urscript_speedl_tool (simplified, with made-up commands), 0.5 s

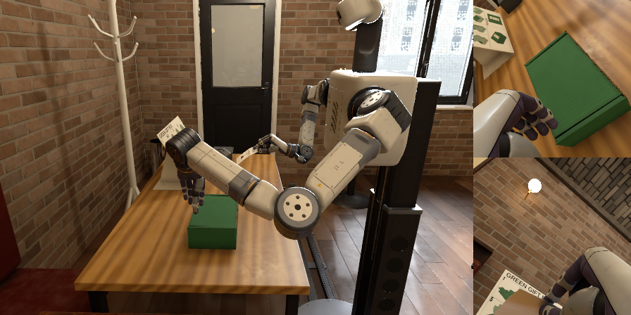R 87 416 1329, -94 34 3, -34 -94 2, 0, tips 15 40 124, 17 51 125, 6 45 63, -10 43 56, -22 42 51. L -116 434 822, -1 99 -14, -3 -14 -99, 50, tips 15 -14 124, 21 -79 125, 4 -79 125, -12 -80 122, -27 -82 109. Base. Camera 1413, 0 33 95, 100 0 0

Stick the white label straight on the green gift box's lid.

right: speedl(in_tool([0.186, 0.019, 0.085, 0.00, 0.00, 0.00]), a=5)
right: rq_move(254)
right: set_thumb([0.000, 0.000, 0.000])
right: set_index([0.000, 0.000, 0.000])
right: set_middle([0.000, 0.000, 0.000])
right: set_ring([0.000, 0.000, 0.000])
right: set_little([0.000, 0.000, 0.000])
left: speedl(in_tool([-0.019, -0.114, -0.019, 0.00, 0.00, 0.00]), a=5)
left: rq_move(122)
left: set_thumb([0.000, 0.000, 0.000])
left: set_index([0.000, 0.000, 0.000])
left: set_middle([0.000, 0.000, 0.000])
left: set_ring([0.000, 0.000, 0.000])
left: set_little([0.000, 0.000, 0.000])
set_base([0.000, 0.000, 0.000])
